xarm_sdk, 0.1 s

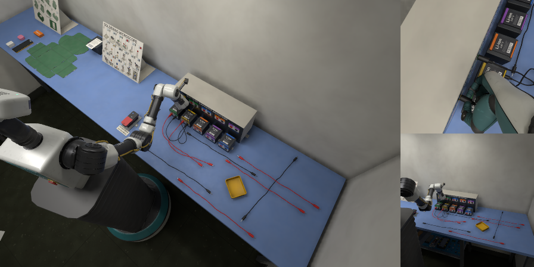R 619 -274 124, 57 44 -69, -20 -74 -64, 0, tips 16 36 106, 18 58 108, 7 45 62, -10 43 56, -22 42 51. Base. Camera -145 -678 1207, 45 17 -87, 31 -95 -3
arm.set_servo_cartesian([619.5, -273.7, 123.5, -137.2, -19.8, -32.2])
arm.set_gripper_position(2)
arm.move_thumb(15.5, 36.3, 105.8)
arm.move_index(18.3, 57.6, 108.5)
arm.move_middle(6.8, 45.4, 62.4)
arm.move_ring(-9.8, 43.0, 56.0)
arm.move_little(-21.8, 41.6, 50.5)
base.move(0.0, 0.0, 0.0)

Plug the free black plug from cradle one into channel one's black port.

arm.set_servo_cartesian([629.5, -275.8, 129.2, -136.9, -20.5, -32.2])
arm.set_gripper_position(3)
arm.move_thumb(21.4, 58.0, 91.6)
arm.move_index(24.3, 34.5, 91.5)
arm.move_middle(6.8, 45.0, 62.7)
arm.move_ring(-10.0, 42.4, 55.9)
arm.move_little(-21.4, 41.6, 50.4)
